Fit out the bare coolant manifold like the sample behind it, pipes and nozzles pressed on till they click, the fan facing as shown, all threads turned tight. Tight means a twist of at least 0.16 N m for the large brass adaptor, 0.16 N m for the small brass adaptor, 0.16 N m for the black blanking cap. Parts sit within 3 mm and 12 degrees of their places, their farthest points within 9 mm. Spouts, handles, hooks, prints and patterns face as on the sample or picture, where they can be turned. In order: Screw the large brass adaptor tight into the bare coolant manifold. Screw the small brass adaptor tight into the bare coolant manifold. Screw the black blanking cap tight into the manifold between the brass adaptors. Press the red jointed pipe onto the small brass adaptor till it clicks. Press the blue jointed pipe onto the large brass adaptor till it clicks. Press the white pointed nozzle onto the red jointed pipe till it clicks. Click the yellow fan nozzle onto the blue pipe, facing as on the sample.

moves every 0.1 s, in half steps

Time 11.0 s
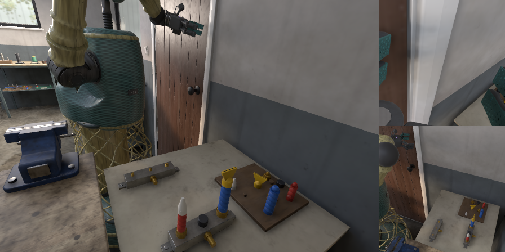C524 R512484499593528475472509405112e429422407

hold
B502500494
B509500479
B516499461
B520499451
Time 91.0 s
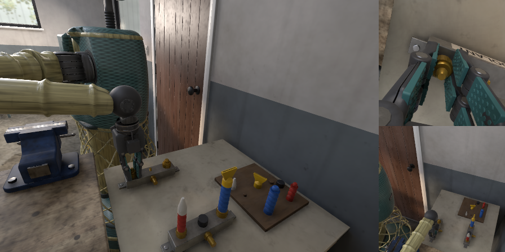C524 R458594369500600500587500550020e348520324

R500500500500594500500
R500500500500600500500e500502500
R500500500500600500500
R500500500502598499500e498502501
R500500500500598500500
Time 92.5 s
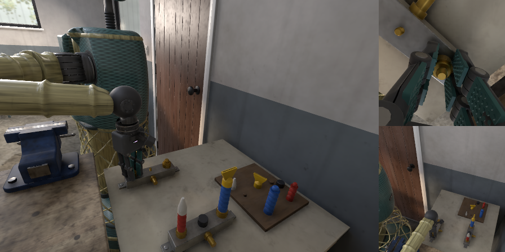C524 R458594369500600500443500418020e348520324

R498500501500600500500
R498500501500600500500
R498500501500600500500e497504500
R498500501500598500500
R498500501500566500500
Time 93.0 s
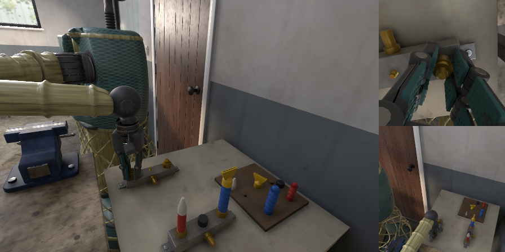C524 R458594369500600500400500497020e348521324

R498500501500528500500
hold
hold
R500500500500506500516
hold
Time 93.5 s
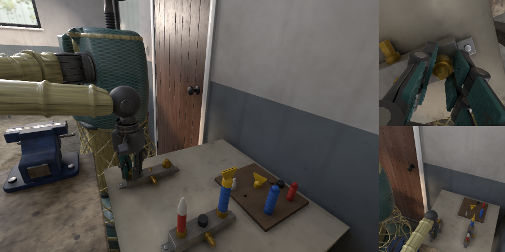C524 R458594369500600500401500516027e348521324

hold
hold
R501490502
R500468503
R507450502
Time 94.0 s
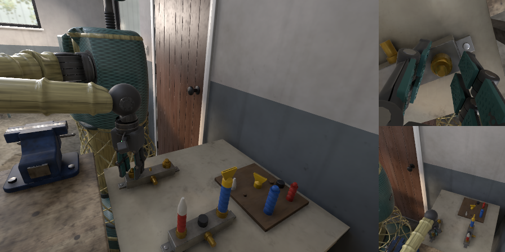C524 R458591369501600500402501518037e347519324

R527444501e524478498
R554450500500488500500e553480495
R582470500500460503500e583484491
R599488501498434501500e603492493
R601496503500418500500e601498497
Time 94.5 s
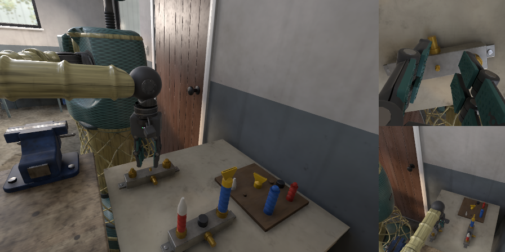C524 R475581369500600500400500491037e364514323

R595496502500410500500e594500501
R588496500499408498500e583502504
R584498501499408498500e578504506
R577500502500408500500e568504507
R572500500500406500500e567506509
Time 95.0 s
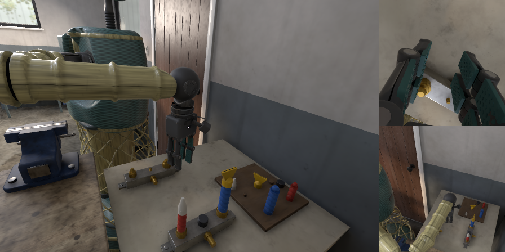C524 R499580369499600500442500418037e388515324

R571498501499406498500e563506510
R570498500499408498500e561508512
R568498501500408500500
R567500502500410500500
R567500502500408497500
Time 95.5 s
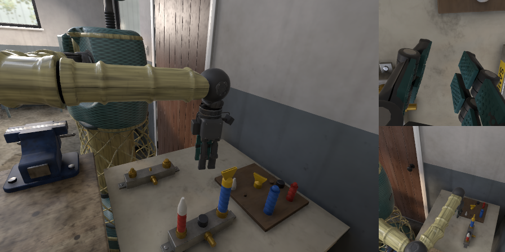C524 R518580368499600500526500403037e405516327

R567500499500408497500e555512517
R567500499499408498500e556516518
R568500501500408500500e559512521
R568500501500408500500e562508525
R568500501499408498500e560508526
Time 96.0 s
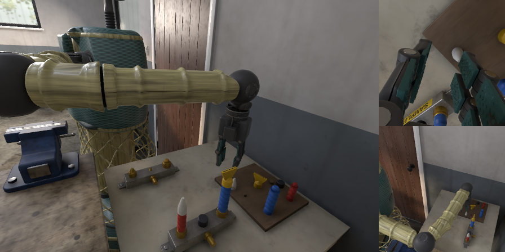C524 R535580368499600501587501450037e422519332

R571500501499408498500e560508529
R575500500499406498500e564504533
R578502501499406498500e566508536
R581502501499410498500e570510541
R587504501499412498500
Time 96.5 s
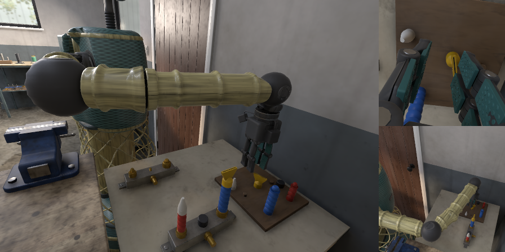C524 R555580368499600501593500536037e440521342

R587506501499416498500
R585508503499428498500
R575512500499444498500
R562518500499464498500
R544518500499482498500
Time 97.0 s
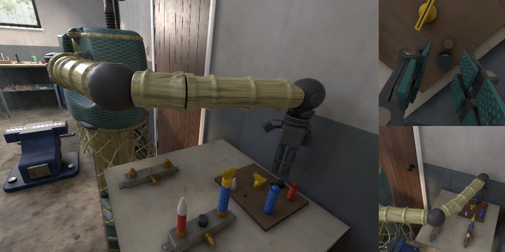C524 R579584368499600501550500586037e459524357

R521510501
hold
hold
hold
R500522500499500498496
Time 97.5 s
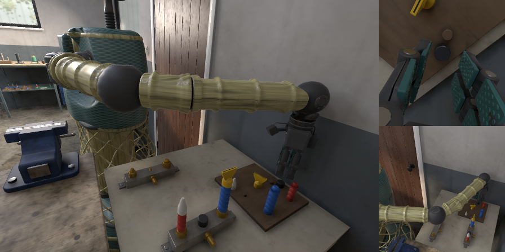C524 R582585368500600501548500588037e462525359

R500542500
R499550498
R500544500
R500536500
R498528501
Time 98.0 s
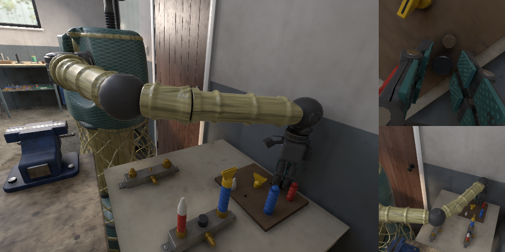C524 R582596368500600500548500588033e462531359

R500514500
R500504500
hold
hold
R500498500500500500467
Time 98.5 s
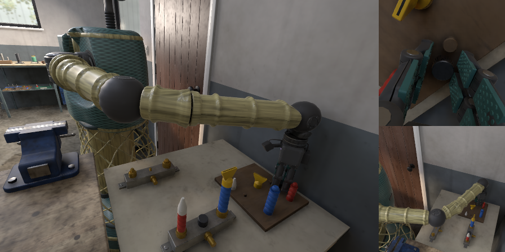C524 R581599368500600500548500588033e462532359

hold
hold
hold
hold
hold
R501496502
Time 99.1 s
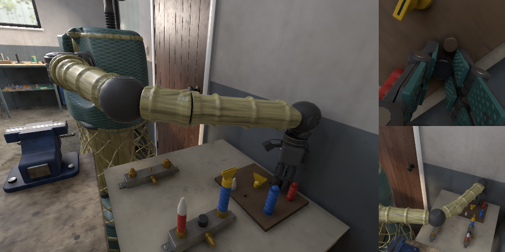C524 R582598368500600500548500588021e462532359

R501478502
R498456501
R486436501
R468430503e477470475
R439446504501494502500
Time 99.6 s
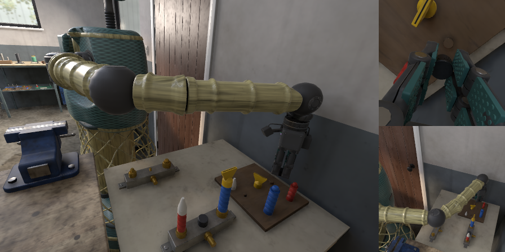C524 R577584369501600500547500588021e458525356

R409468505501486502500
R396482505501480502500
R391486506501478502500
R393492508501476502500
R391494509501474502500
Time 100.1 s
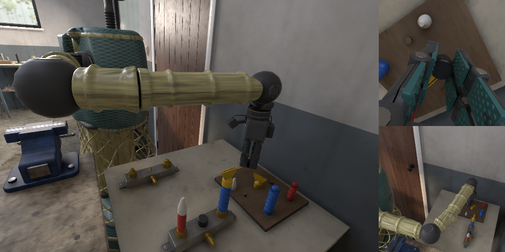C524 R548580371501600499529500596021e435521339

R390494508503472503500e414502455
R393496508501470504500e416502460
R393498508500470503500e413504463
R393498508501470502500
R390500508503470503500
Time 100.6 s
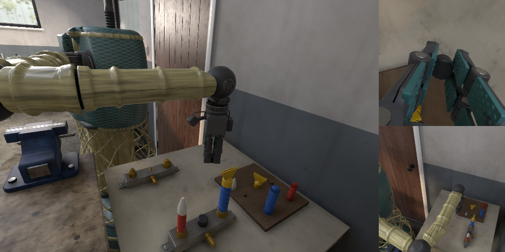C524 R519579373501600500502500600021e410521328

R390502508503470503500
R393504508500472503500
R394508509500474503500e407506481
R398512508501476502500e410516486
R401516506501478502500
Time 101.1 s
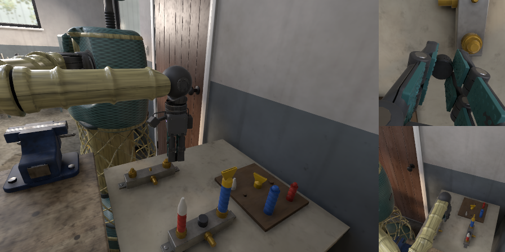C524 R490581375501600500477501597021e384523322

R414522506501484502500
R433528506500488503500
R453532505
R470532501501498502500
R486520501
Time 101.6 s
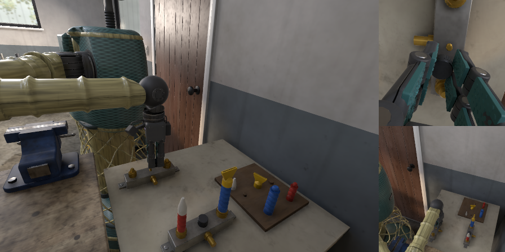C524 R476588376500600500470500595021e369526322

R496506501
hold
hold
hold
R487502500
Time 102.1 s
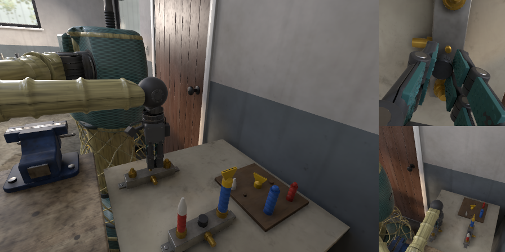C524 R475589376500600500470500595021e368526322

R477504501
R482508500e483512501
R492512499
R497512500
R500506500
